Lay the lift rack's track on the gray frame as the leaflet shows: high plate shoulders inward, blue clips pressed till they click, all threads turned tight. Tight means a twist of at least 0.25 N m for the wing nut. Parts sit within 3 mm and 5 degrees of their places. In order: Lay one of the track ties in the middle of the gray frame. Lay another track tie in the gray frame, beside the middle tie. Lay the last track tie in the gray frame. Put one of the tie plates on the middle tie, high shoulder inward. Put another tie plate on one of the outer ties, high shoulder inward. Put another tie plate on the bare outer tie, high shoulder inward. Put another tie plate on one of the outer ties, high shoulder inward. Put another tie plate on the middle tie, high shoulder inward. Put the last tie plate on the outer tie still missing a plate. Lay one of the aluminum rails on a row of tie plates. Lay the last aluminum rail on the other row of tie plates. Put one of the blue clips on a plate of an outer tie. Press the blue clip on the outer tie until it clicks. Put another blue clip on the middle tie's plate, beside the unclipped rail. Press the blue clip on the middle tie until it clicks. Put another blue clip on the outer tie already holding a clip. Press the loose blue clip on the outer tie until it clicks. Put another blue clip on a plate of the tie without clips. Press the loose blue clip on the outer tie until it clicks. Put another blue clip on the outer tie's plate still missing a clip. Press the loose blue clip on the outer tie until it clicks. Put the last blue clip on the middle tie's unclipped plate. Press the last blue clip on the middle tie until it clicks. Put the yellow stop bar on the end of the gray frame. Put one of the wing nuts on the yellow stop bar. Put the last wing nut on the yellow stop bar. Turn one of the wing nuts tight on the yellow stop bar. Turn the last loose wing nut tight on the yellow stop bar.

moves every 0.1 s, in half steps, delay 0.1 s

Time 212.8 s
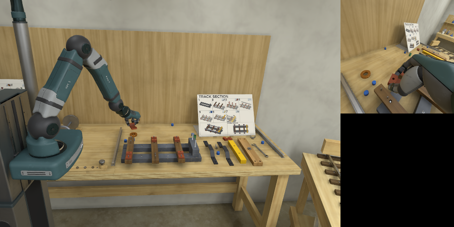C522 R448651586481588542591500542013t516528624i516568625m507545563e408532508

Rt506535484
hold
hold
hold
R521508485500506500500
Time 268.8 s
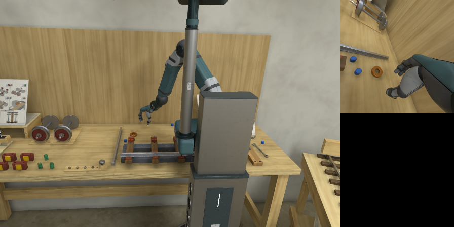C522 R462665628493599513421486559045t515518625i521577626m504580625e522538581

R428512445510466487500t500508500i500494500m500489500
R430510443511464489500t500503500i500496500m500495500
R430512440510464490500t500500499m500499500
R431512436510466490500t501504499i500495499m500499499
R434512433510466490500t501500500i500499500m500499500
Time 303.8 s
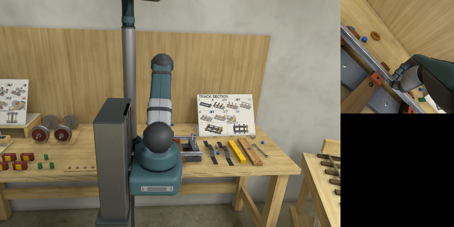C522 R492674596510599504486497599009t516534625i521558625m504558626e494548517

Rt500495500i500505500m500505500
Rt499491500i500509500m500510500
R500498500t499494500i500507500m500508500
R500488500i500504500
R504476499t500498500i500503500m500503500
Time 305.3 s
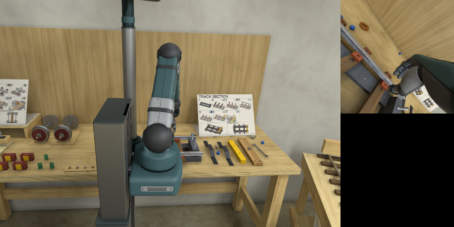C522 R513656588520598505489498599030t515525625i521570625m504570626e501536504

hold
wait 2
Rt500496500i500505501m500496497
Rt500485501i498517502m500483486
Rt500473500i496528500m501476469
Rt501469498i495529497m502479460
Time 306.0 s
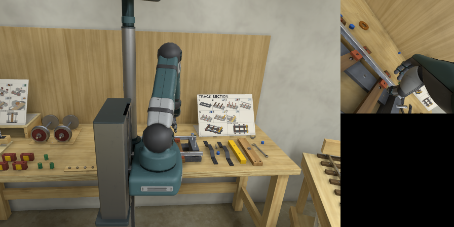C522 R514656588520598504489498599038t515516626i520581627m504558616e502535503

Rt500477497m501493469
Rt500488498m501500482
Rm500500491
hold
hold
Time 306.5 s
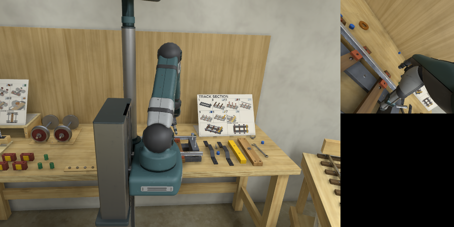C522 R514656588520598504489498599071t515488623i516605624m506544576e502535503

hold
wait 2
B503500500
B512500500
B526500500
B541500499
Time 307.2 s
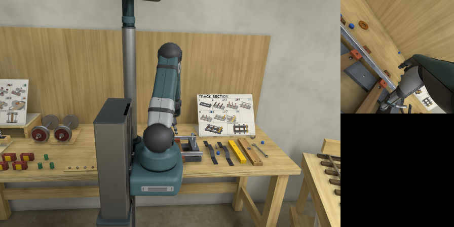C522 R515656588521598504489498599071t515488623i516605624m506543575e504535503

B552500499
B559500499
B562500499
B560500499
B555500499
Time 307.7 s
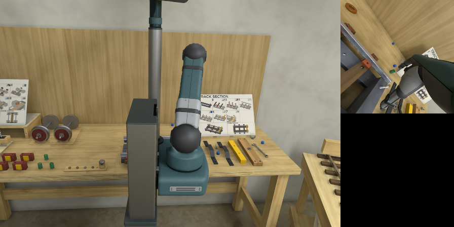C522 R542656589521598504489498599071t515488623i516605624m506543575e530535504

B546500500
B534500500
B519500500
hold
hold
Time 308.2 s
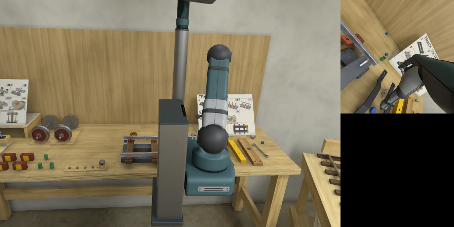C522 R565656590520598504489498599071t515488623i516605624m506543575e552535505

hold
hold
hold
hold
hold
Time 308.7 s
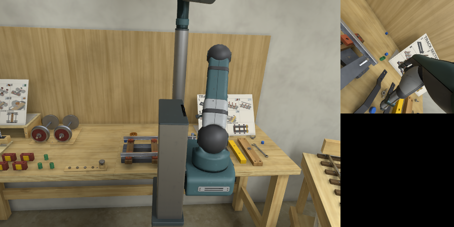C522 R564656590520598504489498599071t515488623i516605624m506543575e552535505

hold
hold
hold
hold
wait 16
R517518492500500497500t500508501i499493501
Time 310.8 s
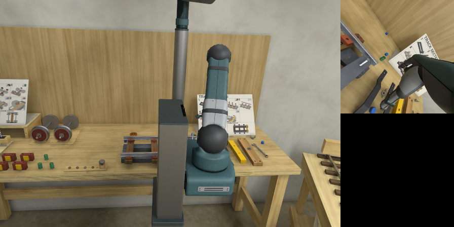C522 R564656590520598504489498599071t515488623i516605624m506543575e552535505

R534538480500500494500t500516501i499483501
R550556473499502493500t500515501i500484501
R557566466500502492500t500512500i500487500
R560568463500502492500t500512500i500487500
R554564463500502492500t500513500i500487500
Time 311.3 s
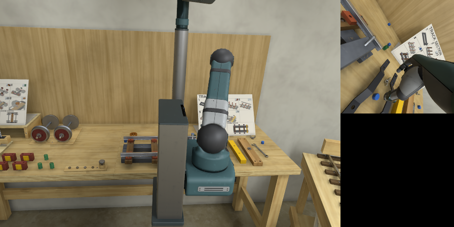C522 R575669584526596504490499599043t515506624i515585625m506543575e557540510

R543552472499502493500t500512500i500488500
R527540482t500510500i500495500
R514522492t500508500i500495500
Rt500499500i500497500
R501500499t501503499i501492499m500500498
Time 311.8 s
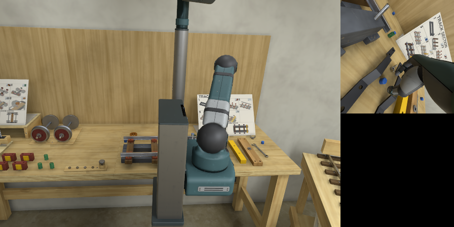C522 R583679578530595502491500600020t515522625i515572625m506543574e563547515

Rt500501500i500499500m500501500
R500502500500500500500t500503500i499500500
R499512499t500503500i500498500
R496522499t500501500i500501500
R494528500500498500500i500500501
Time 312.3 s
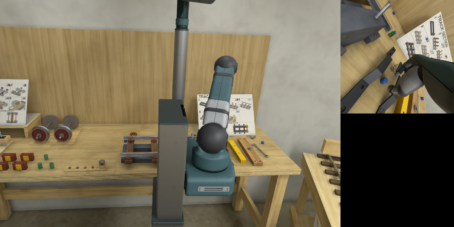C522 R582681578530595503491500600017t515524624i515568625m506544574e563548516

R494530500i500501500
R496530499
R499528499
R500516500
R500506500
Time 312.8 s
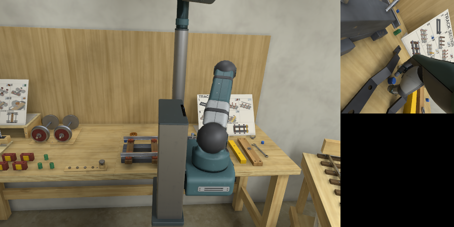C522 R581689578530595503491500600018t515524624i516569625m506544574e564553520

hold
Rt500505500i500496500
hold
Rt500505500
Rt500504500i500496500
Rt500504500
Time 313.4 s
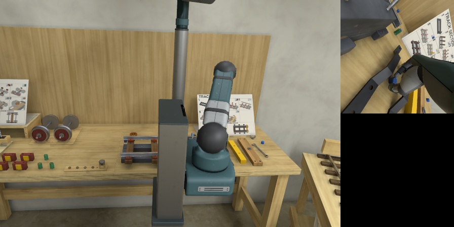C522 R581689578530595503490500600011t515529624i516566625m506544574e564554521

Rt500504500i500496500
Rt500504500i500496500
Rt500502499i500498499
Rt500506498i500494498m500499498
Rt501511496i501490496m500500497
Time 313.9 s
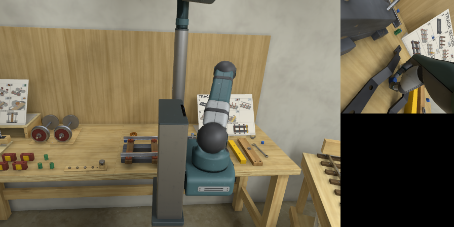C522 R581689578530595503490500600007t515532625i516563626m506544574e564554521

hold
Rt501511497i502489497m500500497
R500492500m500500497
R500480500m500500497
R492468500500498500500m500500497
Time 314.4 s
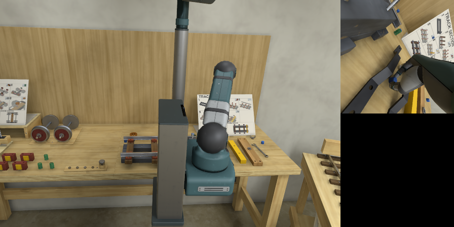C522 R581688578530595503490500600005t516533624i516562625m506544570e564554521

R476460504500494500500
R456452507500490500500m500500497
R441444508500486500500
R429438508500484500500m500500497
R425434507500484500500
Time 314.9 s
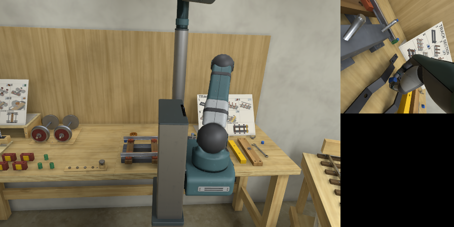C522 R573677580530595505484500599005t516533624i516562625m506544566e558545515

R424432505500484500500m500501498
R424434503499484501500
R421436500499484501500
R417440498500482500500
R414458495500482500500
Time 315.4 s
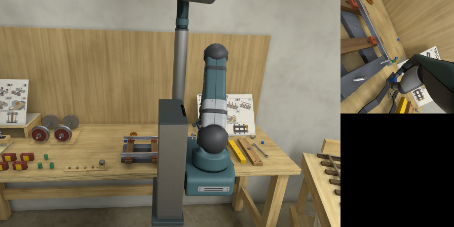C522 R554660581529595509469500595006t516533624i516562625m506545563e548533503

R417484493500482500500
R428508493500484500500
R446520494500488500500
R465520496
R483510497
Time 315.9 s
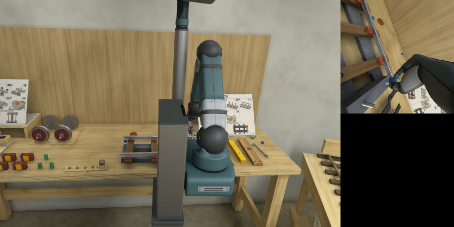C522 R536657579528595513456500590006t516533624i516562625m506545563e541531500

R493502499500500500500
R497500497500500500500
R499500499
B500500502
B502500508
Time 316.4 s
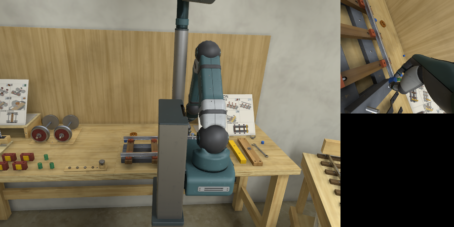C522 R533658579527595514454500589006t516533624i516562625m506545563e540532501

R500500500 B504500518
B507500528
R500500500 B509500537
B511500546
R499500499 B512501554
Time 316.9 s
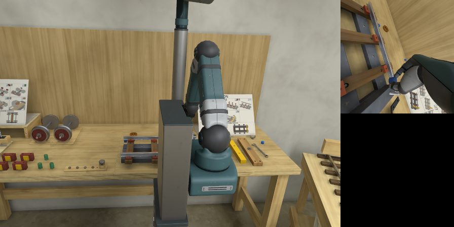C522 R526658579526595516448500585006t516533624i516562625m506545563e539532502

B514501561
B516501567
R500500500 B517501572
B518501577
B519501580
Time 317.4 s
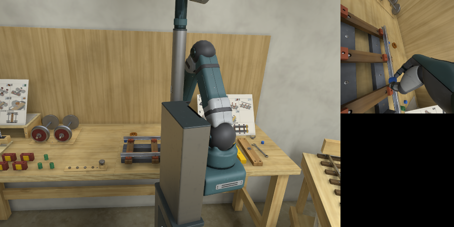C522 R505658576522595521430500571006t516533624i516562625m506545563e535532504

B519502583
R500498500500500500500 B519502585
B520502585
R499500499 B520502582
B519502581
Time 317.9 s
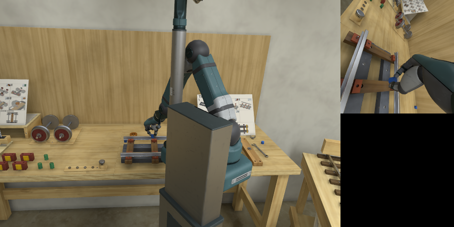C522 R479658565514595527412500547006t516533624i516562625m506545563e529532505

B518502578
B517502573
B516501568
B515501562
B513501556
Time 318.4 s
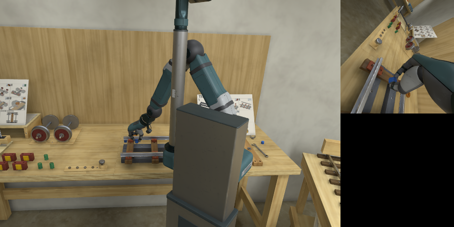C522 R459658549506595529402500521006t516533624i516562625m506545563e524532505

R500500500 B511501548
B509501540
B507501531
B505501522
R501500501 B503501512
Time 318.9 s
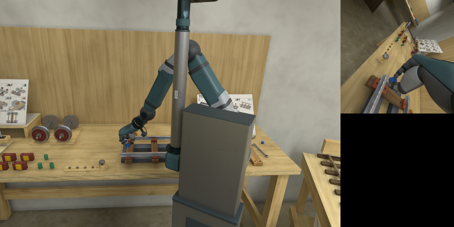C522 R450658537501595530400500504006t516533624i516562625m506545563e521532504

hold
hold
hold
R506524506497504500500 B500500500
R511546511497508500500
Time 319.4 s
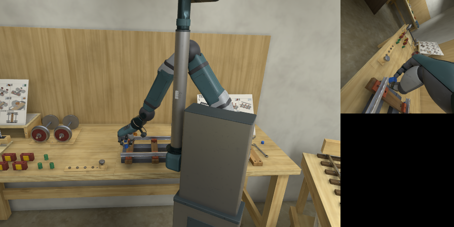C522 R449658535501595530400500502006t516533624i516562625m506545563e521532504

R513552513497508500500
R510544510497506500500
R507526504
hold
R500500500
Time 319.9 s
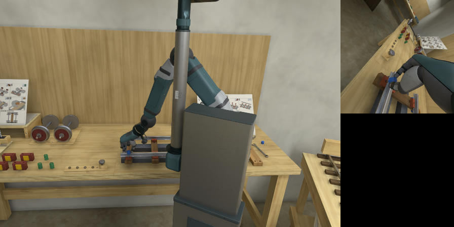C522 R452669538503596528400500508006t516533624i516562625m506545563e514538508

hold
R500500500
R499506499501498501500
R499510499504498504500
R499510499
R500506500
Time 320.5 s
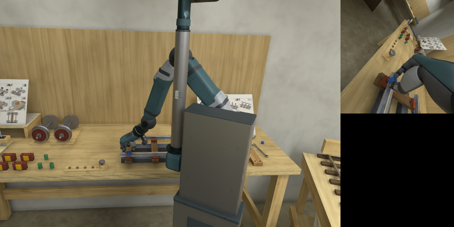C522 R451670538501596529400499507006t516533624i516562625m506545563e513539509

R500504500
R500506500
R500510500
R500512500
R500512500
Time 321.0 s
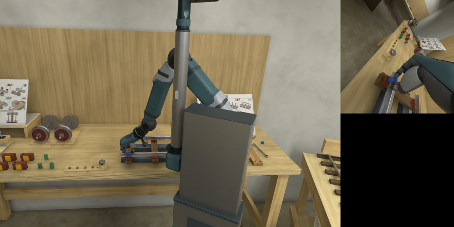C522 R451672538500596529400498507006t516533624i516562625m506545563e512540509

R500512500
hold
hold
hold
Rt500508498i501492498
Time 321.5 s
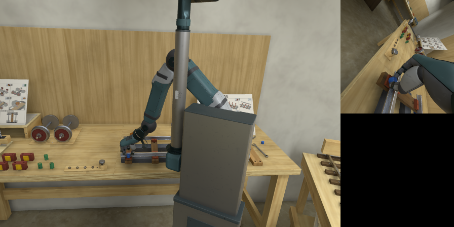C522 R451674538500596529400498507006t516533624i516562625m506545563e510542510

Rt500503499i500497499
Rt500499500i500501500
Rt500497500i500503500
Rt500497500i500503500
hold
Rt500497500m500499503
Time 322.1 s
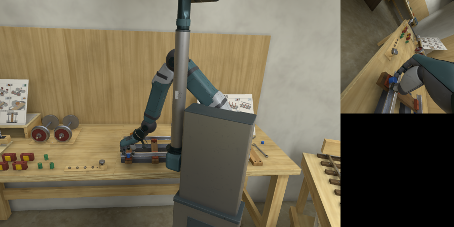C522 R451674538500596529400498507010t515530624i516565625m506545563e510542510

Rm500499506
Rm500500505
Rm500501504
R500498500m500501503
R500492500m500500502
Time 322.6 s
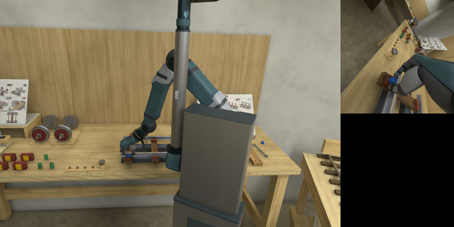C522 R451674538500596529400498507013t515527624i516566625m506545569e510542510

R500484500t500504500i500496500m500499504
R500478500
R500480500t500504500i500496500m500499503
R500488500t500499500i499500500
Rt500503499i500496499m500500499
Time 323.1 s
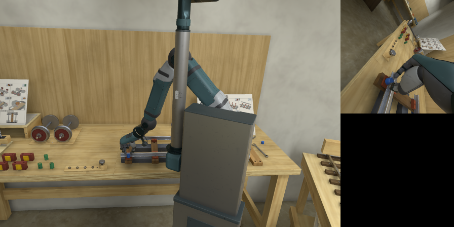C522 R451670538500596529400498507007t515531624i516563625m506544574e513539509

Rt500502500i500498500m500500501
Rt500503499i500496499m500500499
Rt500502501i500497501m500500501
Rt500502501
Rt500502501i501496501
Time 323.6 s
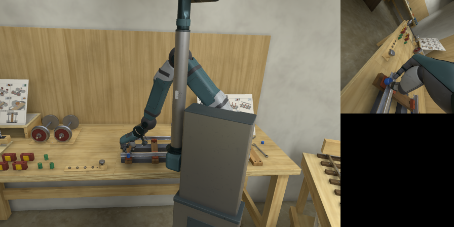C522 R451670538500596529400498507003t515534624i516559625m506543574e513539509

Rt500505500i501494500
Rt500505500i501493499
Rt500505500
Rt500505500
R500502500t500503499i500497499
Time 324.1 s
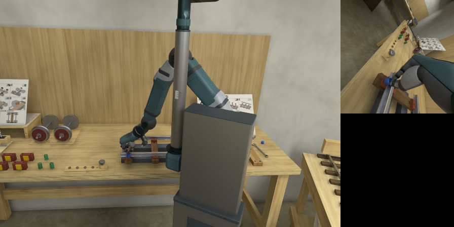C522 R451670538500596529400498507000t515539625i517552626m506544574e513539509

R500504500t500508497i501491497m500500498
R500508500t500504498i501494498m500500497
R500512500i501495499m500500497
R500514500m500500497
R503518500m500500497
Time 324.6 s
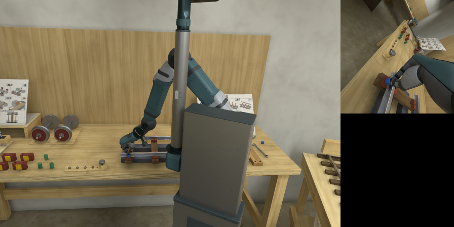C522 R451671538500596529400498507000t515540624i517551625m506544572e512540509

R503524500t501509497i501492497m500500497
R503528500t501514495i502488495m500500497
R504530501i502488495m500500497
Rm500500497
Rt502515495m500500497
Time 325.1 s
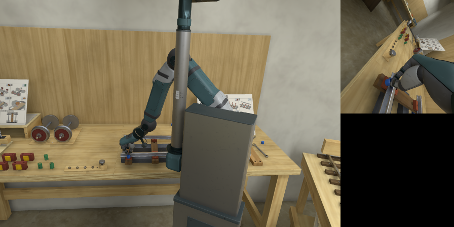C522 R450672538499595530400497507000t515538625i517548625m506544567e511541510

R504518501
R506508503t501511497i501494498m500501498
R504498501t501508498i501496499m500501500
R504490501t501509497i501495498m500500502
R500480500t501507498i501497499m500499504
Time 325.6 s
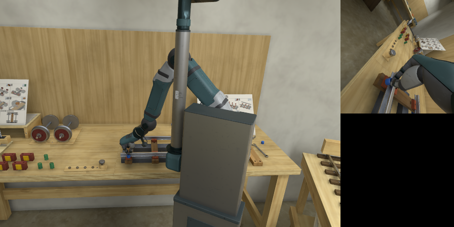C522 R451671538500596529400498507000t515539625i517549625m506544564e512540509

R500472500t501506499i500499500m500499505
R501470501t501507499i500498500m500500505
R501472501t501509498i500496499
R500482500t501512496i501491497m500500499
Rt501511496i501492497
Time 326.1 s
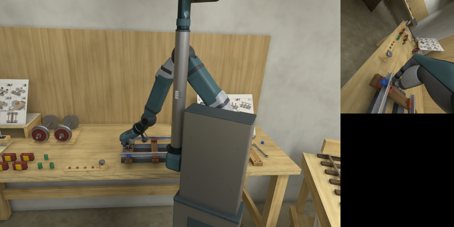C522 R451665538500596529400498507000t515540625i517550625m506544570e516536507

Rt501506498i501496499m500500497
Rt501504498i501497499
hold
hold
Rm500500501 B501500500
B508500500
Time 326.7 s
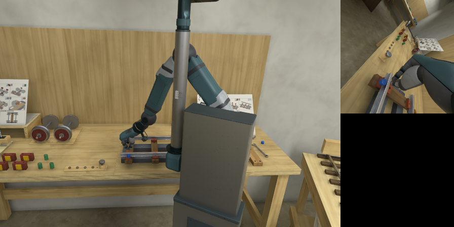C522 R451664538500596529400498507000t514540624i517551626m506544567e517535507

B521500500
B536500500
Rt501504499 B548500499
Ri501497499 B556500499
B561500499
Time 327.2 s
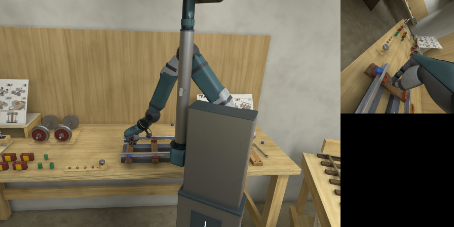C522 R456664550500596529400498507000t515540624i517551626m506544568e523535519

B561500499
Ri500497499 B557500499
B549500500
B537500500
Rt500503498 B523500500
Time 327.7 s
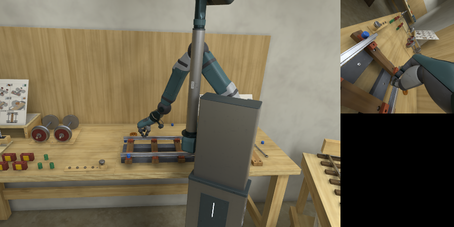C522 R470664577500596529400498507000t515540624i518552626m506544568e536535546

hold
hold
hold
hold
hold
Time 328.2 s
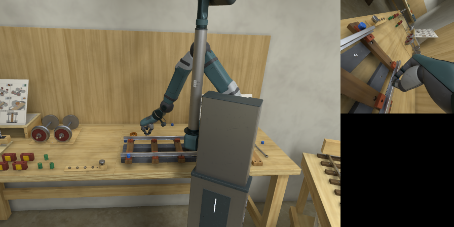C522 R472664582500596529400498507000t515540623i517551626m506544568e538535551

hold
hold
hold
R501502524503502500500
R503504551506506500500t500501500i500501500
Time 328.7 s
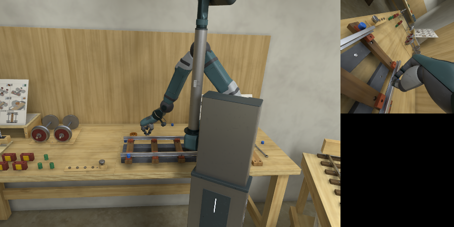C522 R472664582500596529400498507000t515540623i517551626m506544568e538535551

R505508576506508500500t500492500i499510501m500500503
R508510591508510500500t500484501i498518501m500500505
R514512599508510500500t500484500i498518500m500500505
R517514602510510499500i499511499m500500502
R522514602510510499500m500500501
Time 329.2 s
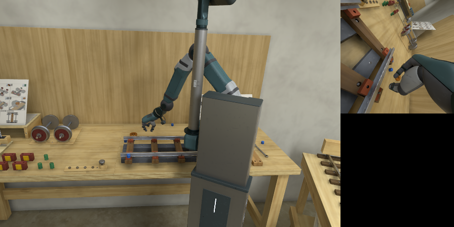C522 R474666601503594535401498514013t514527624i516567626m506544573e538539560

R528514602510510499500i499501500m500500501
R532514601510510499500
R536516599510510499500t501500501
R541516598510510499500
R542514596508510497500t500501501
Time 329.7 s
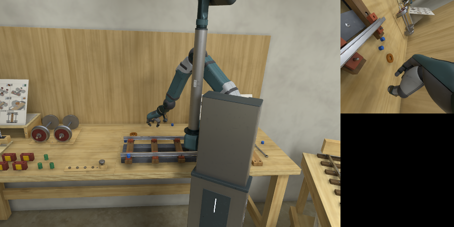C522 R480670628508590542403498523020t515523624i515571626m507544574e539546572

R546514595508510497500t500501500
R552514592508510497500
R555514589508510497500
R556512588508510497500
R560514587508510497500
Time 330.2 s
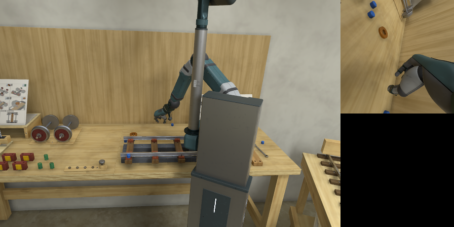C522 R492674652515587547405499532018t515524624i515571626m507544574e543553584

R563514584507510496500
R561512575507510496500
R556512565507508496500
R544512550506506497500
R532516533504504499500
